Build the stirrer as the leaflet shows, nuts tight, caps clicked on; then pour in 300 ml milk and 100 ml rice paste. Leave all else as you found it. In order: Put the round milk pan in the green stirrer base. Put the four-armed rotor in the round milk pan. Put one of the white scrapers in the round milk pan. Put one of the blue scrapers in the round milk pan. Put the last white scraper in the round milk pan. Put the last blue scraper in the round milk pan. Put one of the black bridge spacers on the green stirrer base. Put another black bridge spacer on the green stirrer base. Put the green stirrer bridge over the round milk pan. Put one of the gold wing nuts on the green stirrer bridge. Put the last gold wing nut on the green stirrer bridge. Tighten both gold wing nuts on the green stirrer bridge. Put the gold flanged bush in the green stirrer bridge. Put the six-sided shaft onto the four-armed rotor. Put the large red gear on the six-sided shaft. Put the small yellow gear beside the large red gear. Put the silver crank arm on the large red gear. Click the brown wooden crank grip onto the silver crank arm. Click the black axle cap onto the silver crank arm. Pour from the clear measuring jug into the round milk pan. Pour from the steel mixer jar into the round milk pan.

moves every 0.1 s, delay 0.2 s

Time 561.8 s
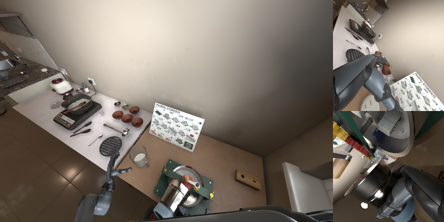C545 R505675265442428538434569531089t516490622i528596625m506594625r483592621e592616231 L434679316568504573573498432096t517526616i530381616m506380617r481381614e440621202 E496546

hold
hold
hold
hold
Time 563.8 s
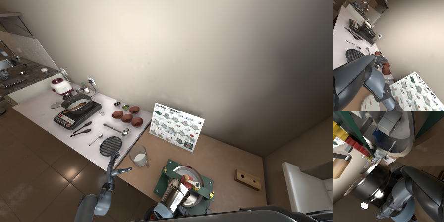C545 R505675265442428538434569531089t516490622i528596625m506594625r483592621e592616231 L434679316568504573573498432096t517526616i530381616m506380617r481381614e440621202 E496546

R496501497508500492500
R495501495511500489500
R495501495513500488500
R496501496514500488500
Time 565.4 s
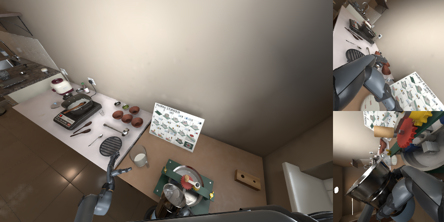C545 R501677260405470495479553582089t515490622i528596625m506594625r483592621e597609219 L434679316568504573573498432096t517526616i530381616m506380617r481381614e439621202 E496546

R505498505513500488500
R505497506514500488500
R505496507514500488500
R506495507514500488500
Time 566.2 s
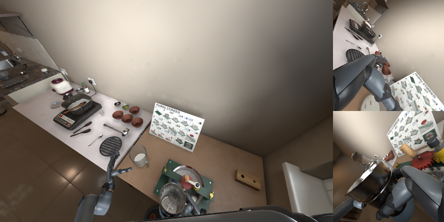C545 R506676266401510491493519598089t515490622i528596625m506593625r483592621e599603209 L434679316568504573573498432096t517526616i530381616m506380617r481381614e439621202 E496546

R506494507510500491500
R503495504507500494500
R502497502
hold
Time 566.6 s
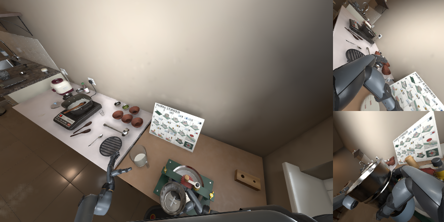C545 R508674269404526493494504600089t515490622i528596625m506593625r483592621e599600205 L434679316568504573573498432096t517526616i530381616m506380617r481381614e439621202 E496546

hold
hold
hold
hold
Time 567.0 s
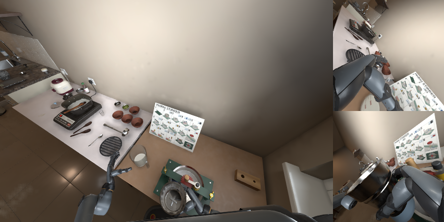C545 R509674269404526494494503600089t515490622i528596625m506593625r483592621e599600205 L434679316568504573573498432096t517526616i530381616m506380617r481381614e439621202 E496546

hold
hold
hold
R500499500
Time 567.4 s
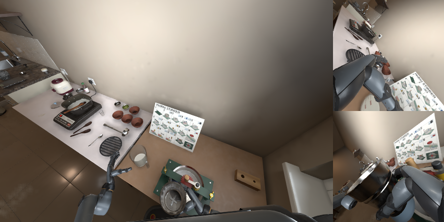C545 R509674269404526494494504600089t515490622i528596625m506593625r483592621e599600205 L434679316568504573573498432096t517526616i530381616m506380617r481381614e440621202 E496546

hold
hold
hold
hold
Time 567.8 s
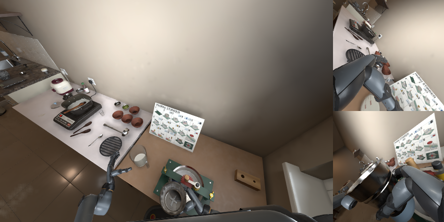C545 R509674269404526494494504600089t515490622i528596625m506593625r483592621e599600205 L434679316568504573573498432096t517526616i530381616m506380617r481381614e439621202 E496546

hold
hold
R503496496500501499500
R508492491499502499500
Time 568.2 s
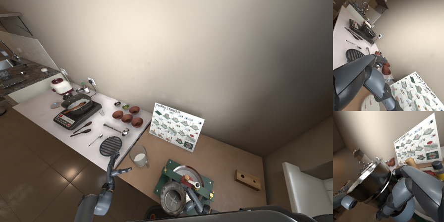C545 R509674269404526494494504600089t515490622i528596625m506593625r483592621e599600205 L434679316568504573573498432096t517526616i530381616m506380617r481381614e439621202 E496546

R517487484499502500500
R525483479499503500500
R534483479500503500500
R541484482501503501500
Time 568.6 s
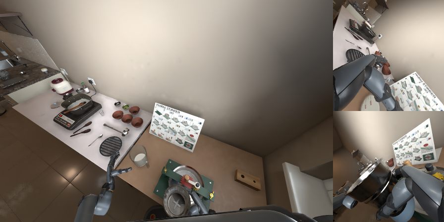C545 R516669263404527497498505600089t515490622i528596625m506593625r483592621e603592199 L434679316568504573573498432096t517526616i530381616m506380617r481381614e440621202 E496546

R545485488502504502500
R548487494502504503500
R549490501503505502500
R549492508503506502500
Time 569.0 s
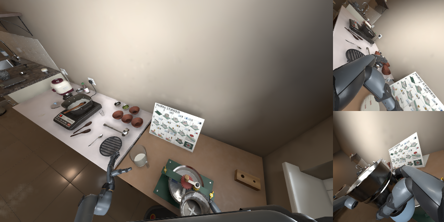C545 R535663258403525502503503600089t515490622i528596625m506593625r483592621e609578197 L434679316568504573573498432096t517526616i530381616m506380617r481381614e439621202 E496546

R547494515502507502500
R545496521500509502500
R542497527500511501500
R540499532499512500500
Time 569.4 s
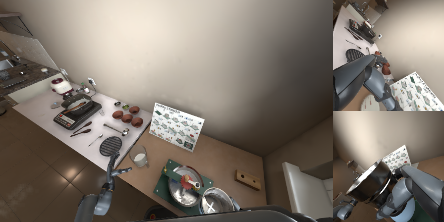C545 R555660264404523513514500599089t515490622i528596625m506593625r483592621e613573199 L434679316568504573573498432096t517526616i530381616m506380617r481381614e439621202 E496546

R536499535499512500500
R535500537498513500500e496508498
R534501538498515500500e494510496
R532501538498516499500
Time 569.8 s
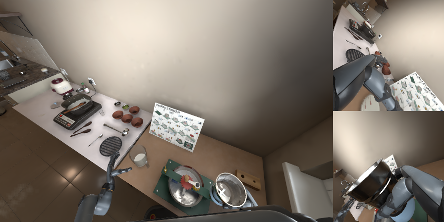C545 R571660279407524529531502595089t515490622i528596625m506593625r483592621e613574200 L434679316568504573573498432096t517526616i530381616m506380617r481381614e439621202 E496546

R531501539498516499500
R531502539498516499500
R532503538498518498500
R533503537498519498500
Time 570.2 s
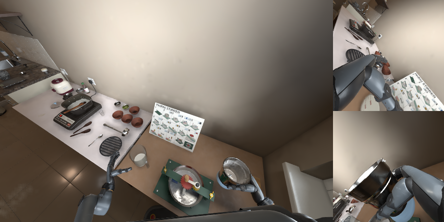C545 R585661296417526549552504586089t515490622i528596625m506593625r483592621e610580199 L434679316568504573573498432096t517526616i530381616m506380617r481381614e439621202 E496546

R534504535498519499500
R535506533498519499500
R537508530498520499500
R539510528499520499500
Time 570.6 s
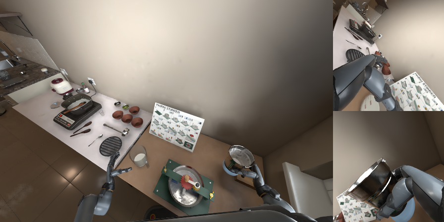C545 R598663310431528566570505571089t515490622i528596625m506593625r483592621e604587198 L434679316568505573573498432096t517526616i530381616m506380617r481381614e439620202 E496546

R540511526499519499500
R540513524499519499500
R541515521500519500500
R541517519500518500500
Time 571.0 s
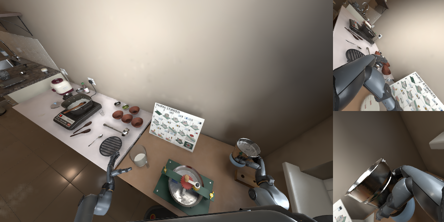C545 R619668324455530584589505546089t515490622i528596625m506593625r483592621e589607203 L434679316568505573573498432096t517526616i530381616m506380617r481381614e439620202 E496546

R541517518500518500500
R540517516501517500500
R536516513501515500500
R532514511502513500500
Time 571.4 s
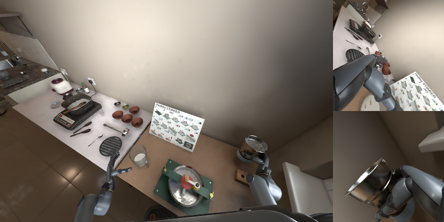C545 R635674331475530592597505525089t515490622i528596625m506593625r483592621e580617214 L434679316568505573573498432096t517526616i530381616m506380617r481381614e439620202 E496546

R523511508502510499500
R514506505502507499500
R506502503
hold
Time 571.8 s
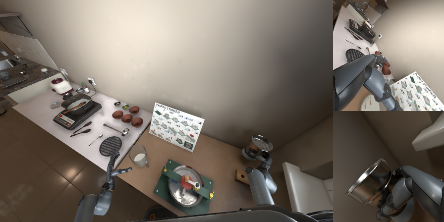C545 R648680335491527596600503509089t515490622i528596625m506593625r483592621e578622228 L434679316568505573573498432096t517526616i530381616m506380617r481381614e439620202 E496546

hold
hold
R500501500 L500502500
R500507500e498508501 L500508500e499508501
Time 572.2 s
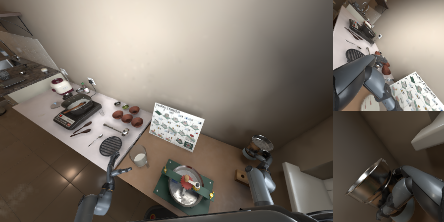C545 R649680335493526596600503507089t515490622i528596625m506593625r483592621e578622231 L434679316568504573573498432096t517526616i530381616m506380617r481381614e439621202 E496546

R500514500e497517500 L499515500e499516500
R499521500e499522500 L499522499e500522501
R500525500e503521502 L499527499e501523504
R500524499e502521501 L500525500e501523504
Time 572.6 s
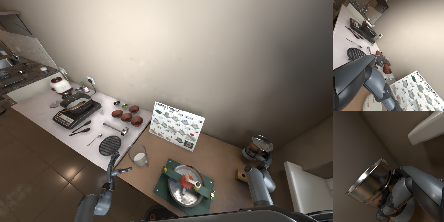C545 R649681335493526596600503507089t515490622i528596625m506593625r483592621e577621232 L434679316568505573573498432096t517526616i530381616m506380617r481381614e439619202 E496546

R499521499e500521499 L500522500e500522501
R499518499e499521498 L499519500e499521499
R499519499e499521499 L499520499e499520500
R500518500e498521499 L499519499e500520499
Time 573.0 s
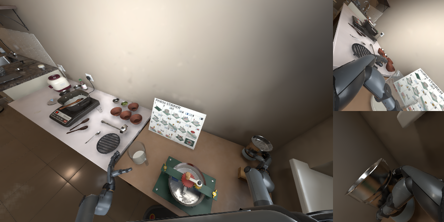C545 R649682335493526596600503507089t515490622i528596625m506593625r483592621e578622232 L434680316568504573573498432096t517526616i530381616m506380617r481381614e439621203 E496546

R500513500e496522497 L500514500e499519496
Re496513497 L500506500e499510496
Le500502499
hold
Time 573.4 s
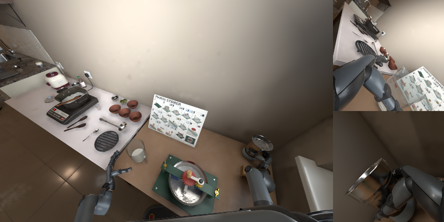C545 R649681335493526596600503507089t515490622i528596625m506593625r483592621e577622232 L434679316568505573573498432096t517526616i530381616m506380617r481381614e439620202 E496546

hold
hold
R499501500
R499502500
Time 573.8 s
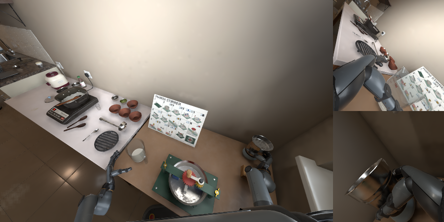C545 R649681335493526596600503507089t515490622i528596625m506593625r483592621e577623232 L434679316568504573573498432096t517526616i530381616m506380617r481381614e439621202 E496546

R499504501501500500500
R499505501502500499500
R499506500
R500504500
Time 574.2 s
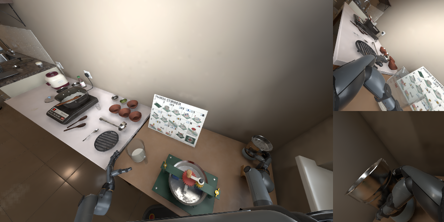C545 R649682336493525597600502507089t515490622i528596625m506593625r483592621e579622233 L434679316568504573573498432096t517526616i530381616m506380617r481381614e439621202 E496546

R500503500
hold
hold
hold
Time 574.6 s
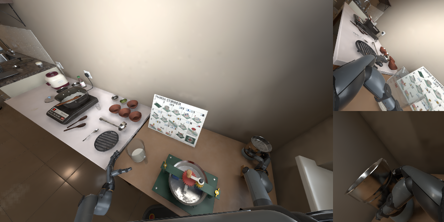C545 R649684336493524597600502507089t516490622i528596625m506593625r483592621e580622234 L434679316568504573573498432096t517526616i530381616m506380617r481381614e439621202 E496546

hold
hold
hold
Rt501523504i499486501m500486499r500497500
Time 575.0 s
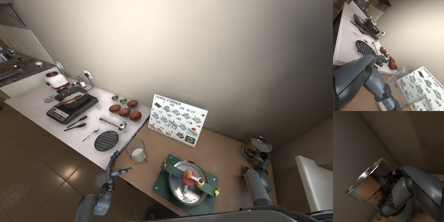C545 R649684336493524597600502507089t516490622i528596625m506593625r483592621e580622235 L434679316568504573573498432096t517526616i530381616m506380617r481381614e439621202 E496546

Rt500508502i500495501m500495500r500499500
Rt500499500i500501500m500501500r500501500
Rt500499499i500501500m500501500r500501500
Rt500498499i500502500m500502500r500502500
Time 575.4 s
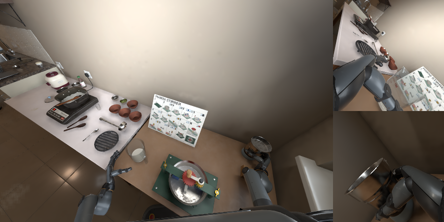C545 R649684336493525597600502507091t516488622i528597625m506594625r483592621e580622235 L434679316568504573573498432096t517526616i530381616m506380617r481381614e439621202 E496546

Rt500499499i500502500m500502500r500503500
Rt500494497i500503501m500507500r499508500
Rt501487495i502515495m500517496r498517498
R500500500501500500500t501485491i502516492m500517494r498518495
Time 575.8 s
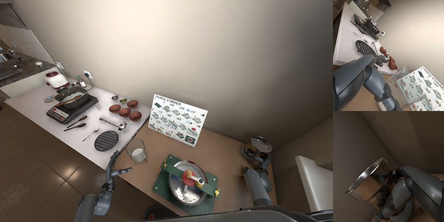C545 R649684336493525597600502507096t515486621i528600624m506597625r483595621e580622234 L434679316568504573573498432096t517526616i530381616m506380617r481381614e439621202 E496546

Rt501490494i502515491m500513494
R500500500t501495497i501507495m500509495r499509495
Rt500498500r499506497
R500500499t500500501
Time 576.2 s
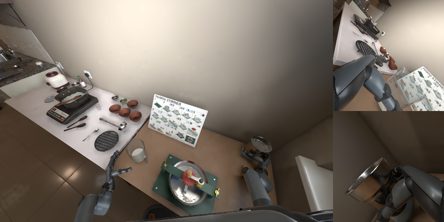C545 R649684336493524597600502507096t516473614i530617617m506615620r481614616e580622235 L434679316568504573573498432096t517526616i530381616m506380617r481381614e439621202 E496546

R500499494t500502501
R501498487
R501497478
R501495472t500501500
